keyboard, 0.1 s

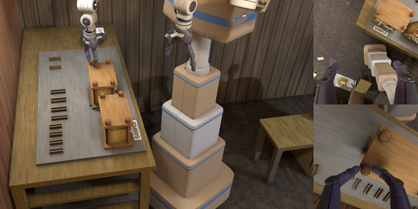R -287 1038 1689, 0 100 0, 60 0 -80, 29, tips 0 -23 146, 0 23 147. L 128 787 1319, 0 100 0, -67 0 74, 126, tips 0 75 146, 0 -74 147. Base. Camera 1205, 3 61 79, 100 -4 0

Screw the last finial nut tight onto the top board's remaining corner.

R> q12
